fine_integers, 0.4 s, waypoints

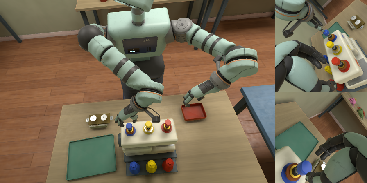R 565 -86 297, 0 0 -100, 12 -99 0, 36, tips 13 15 104, 20 63 105, 5 64 105. L 538 172 381, 0 0 -100, -26 96 0, 36, tips 13 -15 104, 20 -63 105, 5 -63 105. Base. Camera 817 -31 903, -55 -1 -83, 7 100 -6
56458,-8564,29677,-31354,-1930,72,3569,1282,1522,10436,1965,6334,10533,541,6367,10509,53777,17166,38073,4166,-31130,-32,3610,1288,-1475,10436,1978,-6345,10527,524,-6346,10509,0,0,0

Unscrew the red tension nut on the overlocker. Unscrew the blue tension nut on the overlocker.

56457,-8562,29674,-31350,-1931,78,3592,1302,1463,10439,1979,6311,10542,538,6388,10514,55569,11207,35422,-2486,-31303,-16,3604,1303,-1461,10436,1970,-6309,10543,521,-6366,10515,-5,11,-1
